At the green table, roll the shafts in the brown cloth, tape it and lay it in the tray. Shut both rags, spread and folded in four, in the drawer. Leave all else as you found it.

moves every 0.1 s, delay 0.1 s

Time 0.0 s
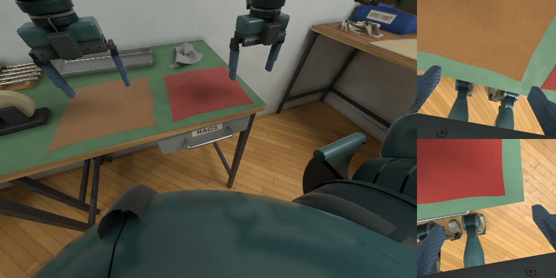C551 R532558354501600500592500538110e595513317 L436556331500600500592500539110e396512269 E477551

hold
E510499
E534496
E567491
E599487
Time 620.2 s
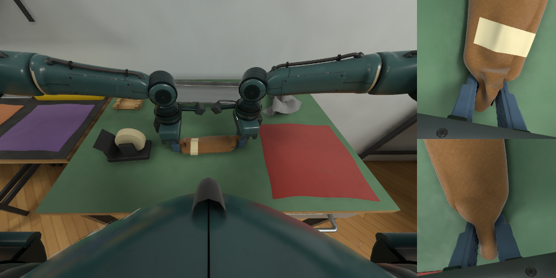C550 R527605332500600500492500600017e594530305 L474605328500600500504500400018e406529305 E500550

hold
R501500500500500499491 L500500500500500500491
R501500500500500499491 L500500500500500500491
R500500500500500500500 L500500500500500500495
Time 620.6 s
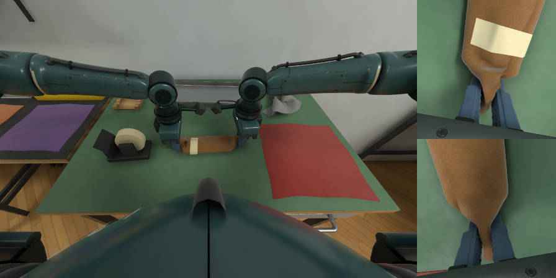C550 R527605332500600500492500600008e594529305 L474605328500600500504500400009e406529305 E500550

hold
hold
hold
hold
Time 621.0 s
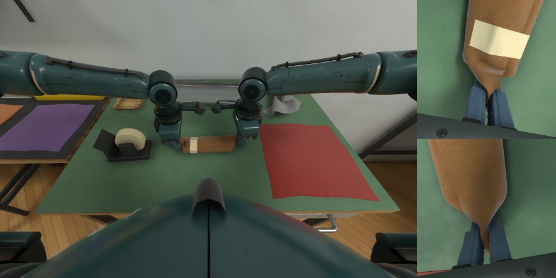C550 R527605332500600500492500600008e594529305 L474605328500600500504500400005e406529305 E500550

L499501500500500500490
hold
hold
hold
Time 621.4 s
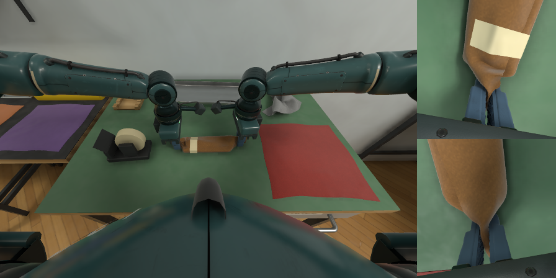C550 R527605332500600500492500600008e594529305 L474605328501600500504500400005e405529305 E500550

hold
hold
hold
hold
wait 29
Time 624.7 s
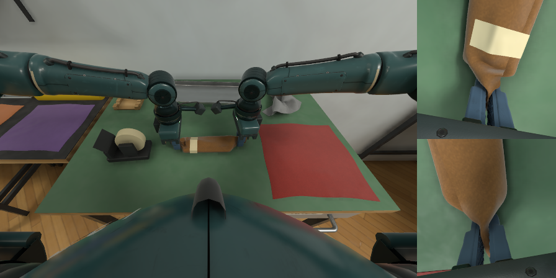C550 R527605332500600500492500600008e594529305 L474605328501600500504500400005e405529305 E500550

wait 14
R501499500 L500500500
R501498500 L500498500
R500496501 L500496501
R500494501501500500500 L500495501501500500500
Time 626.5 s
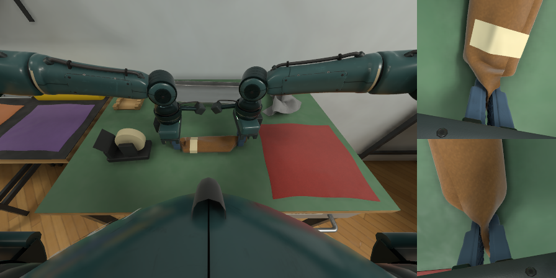C550 R527604332500600500492500600008e594529304 L474605328500600500504500400005e405529305 E500550

R500493500 L500494501
R500493500 L500493500
R500493500501501500500 L500492500
R500493500 L500492501501500500500
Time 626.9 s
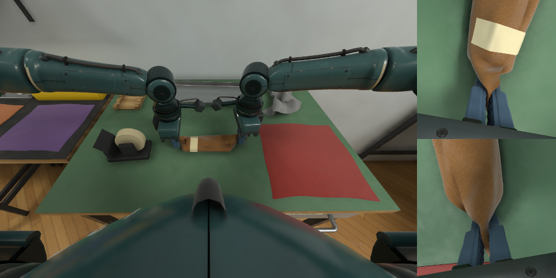C550 R527601332500600501493499600008e594528304 L474602328500600501504501400005e405528305 E500550

R500493500 L500492501
R499493500 L500492500501501500500
R499493500501500500500 L500492500
R500493500 L500493500501500500500
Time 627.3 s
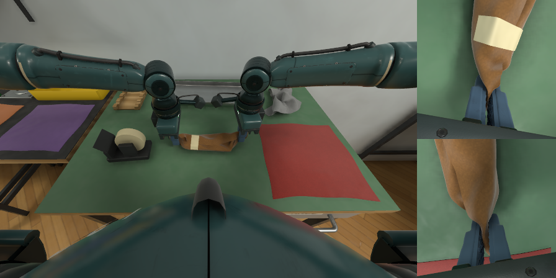C550 R527598332500600502493498600008e595526304 L474599328500600502503502400005e405526304 E500550

R500493500 L500493501
R500494500501501500500 L500493501
R500495500 L500494501
R500496500 L500496500501500500500
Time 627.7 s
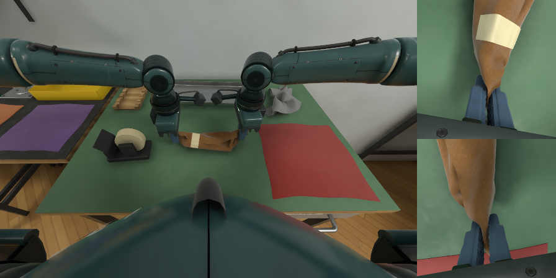C550 R527596332500600503494497600007e595525303 L474597328500600503504503400005e405525304 E500550

R500498500500500500495
hold
hold
hold
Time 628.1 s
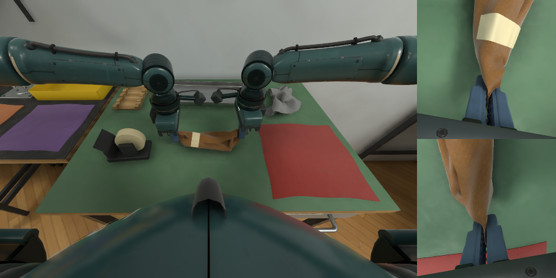C550 R527595332500600503494497600004e595525303 L474596328500600504504504400005e405525304 E500550

hold
hold
hold
R500499500
hold
